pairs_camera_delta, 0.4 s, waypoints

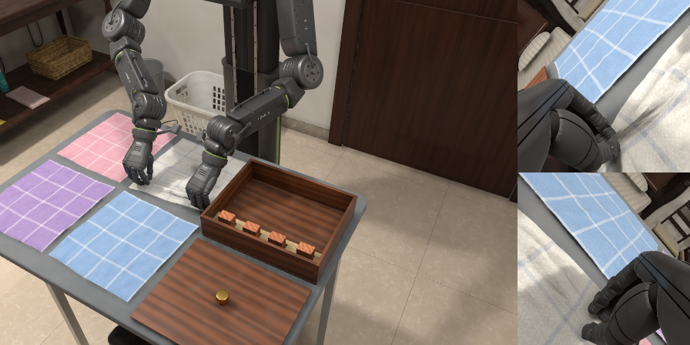R -306 25 1235, 0 76 65, -32 61 -72, 9, tips 12 17 105, 18 38 104, 3 40 105, -11 38 102, -23 40 92. L -153 79 1177, -1 76 65, 60 -52 61, 0, tips 13 -29 103, 15 -41 104, 4 -39 104, -11 -38 102, -23 -40 92. Base. Camera 848, 0 -75 -66

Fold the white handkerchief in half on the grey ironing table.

R: position x=+0 y=+3 z=+2 rotation rx=-0.1 ry=-0.1 rz=+0.1 grip=-9 thumb thumb_x=+5 thumb_y=+44 thumb_z=-19 index index_x=-2 index_y=-17 index_z=-10 middle middle_x=+1 middle_y=-9 middle_z=-6 ring ring_x=+0 ring_y=+0 ring_z=+0 little little_x=+0 little_y=+0 little_z=+0 | L: position x=+0 y=+3 z=+2 rotation rx=+0.1 ry=+0.0 rz=+0.0 thumb thumb_x=+4 thumb_y=-31 thumb_z=-16 index index_x=+0 index_y=+20 index_z=-9 middle middle_x=+1 middle_y=+10 middle_z=-5 ring ring_x=+0 ring_y=+0 ring_z=+0 little little_x=+1 little_y=+0 little_z=+0 | base forward=+0 left=+0 turn_left=+0.0
